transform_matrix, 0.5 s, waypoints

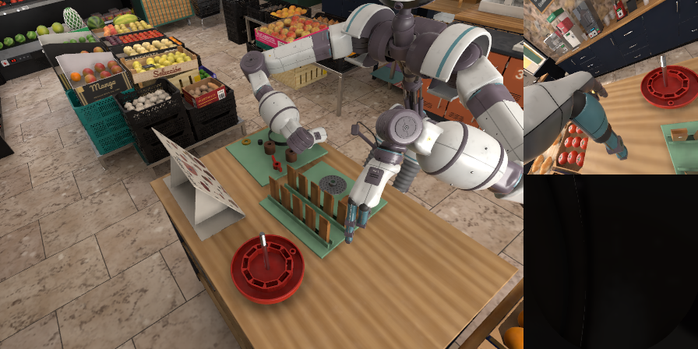R 353 -210 899, -20 -68 -70, -95 30 -2, 19, tips 21 30 153, 22 86 155, 9 54 93. L 683 373 1135, 1 0 -100, -92 -39 -1, 85, tips 21 14 152, 22 -129 153, 8 -54 93. Base. Camera 1136 698 1806, -36 -64 -68, -82 56 -10
right matrix: -0.227 -0.953 -0.200 0.353 -0.668 0.302 -0.681 -0.210 0.709 -0.021 -0.705 0.899; gripper: 0.019; thumb: 0.021 0.030 0.153; index: 0.022 0.086 0.155; middle: 0.009 0.054 0.093
left matrix: 0.386 -0.922 0.013 0.683 -0.922 -0.386 0.000 0.373 0.005 -0.012 -1.000 1.135; gripper: 0.085; thumb: 0.021 0.014 0.152; index: 0.022 -0.129 0.153; middle: 0.008 -0.054 0.093
base: 0.000 0.000 0.000

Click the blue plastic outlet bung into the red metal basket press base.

right matrix: -0.228 -0.953 -0.199 0.353 -0.669 0.302 -0.679 -0.211 0.707 -0.021 -0.707 0.883; index: 0.023 0.085 0.154; middle: 0.009 0.054 0.094
left matrix: 0.386 -0.922 0.014 0.683 -0.922 -0.386 0.000 0.373 0.006 -0.012 -1.000 1.135; index: 0.023 -0.130 0.153
